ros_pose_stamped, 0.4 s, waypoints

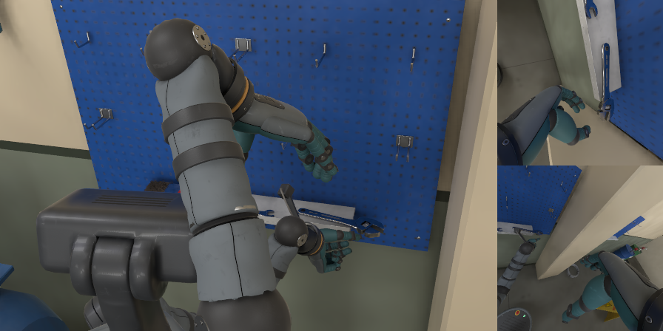R 260 53 453, 0 0 -100, 100 0 0, 96, tips 15 -12 123, 21 106 124, 4 106 125, -13 107 122, -28 104 102. L 578 297 23, 96 -12 -27, 18 -48 86, 34, tips 15 -22 124, 24 -72 126, 7 -72 126, -10 -40 66, -21 -39 60. Camera -10 -442 842, 36 75 -54, 88 -47 -6
right_pose: {position: {x: 0.2604, y: 0.0531, z: 0.4525}, orientation: {x: -0.707, y: -0.707, z: 0.000, w: 0.001}}
right_gripper: {position: 0.0960}
right_thumb: {thumb_x: 0.0149, thumb_y: -0.0120, thumb_z: 0.1231}
right_index: {index_x: 0.0211, index_y: 0.1056, index_z: 0.1242}
right_middle: {middle_x: 0.0039, middle_y: 0.1063, middle_z: 0.1253}
right_ring: {ring_x: -0.0126, ring_y: 0.1067, ring_z: 0.1216}
right_little: {little_x: -0.0282, little_y: 0.1043, little_z: 0.1022}
left_pose: {position: {x: 0.5777, y: 0.2974, z: 0.0225}, orientation: {x: 0.704, y: 0.372, z: 0.495, w: 0.349}}
left_gripper: {position: 0.0342}
left_thumb: {thumb_x: 0.0152, thumb_y: -0.0224, thumb_z: 0.1241}
left_index: {index_x: 0.0235, index_y: -0.0716, index_z: 0.1255}
left_middle: {middle_x: 0.0065, middle_y: -0.0716, middle_z: 0.1256}
left_ring: {ring_x: -0.0103, ring_y: -0.0404, ring_z: 0.0663}
left_little: {little_x: -0.0214, little_y: -0.0386, little_z: 0.0598}

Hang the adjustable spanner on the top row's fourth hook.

right_pose: {position: {x: 0.2603, y: 0.0532, z: 0.4525}, orientation: {x: -0.707, y: -0.707, z: 0.000, w: 0.001}}
left_pose: {position: {x: 0.5922, y: 0.3070, z: 0.0103}, orientation: {x: 0.545, y: 0.498, z: 0.545, w: 0.398}}
left_gripper: {position: 0.0341}
left_thumb: {thumb_x: 0.0152, thumb_y: -0.0224, thumb_z: 0.1239}
left_index: {index_x: 0.0235, index_y: -0.0715, index_z: 0.1262}
left_middle: {middle_x: 0.0065, middle_y: -0.0716, middle_z: 0.1257}
left_ring: {ring_x: -0.0105, ring_y: -0.0406, ring_z: 0.0657}
left_little: {little_x: -0.0211, little_y: -0.0386, little_z: 0.0598}
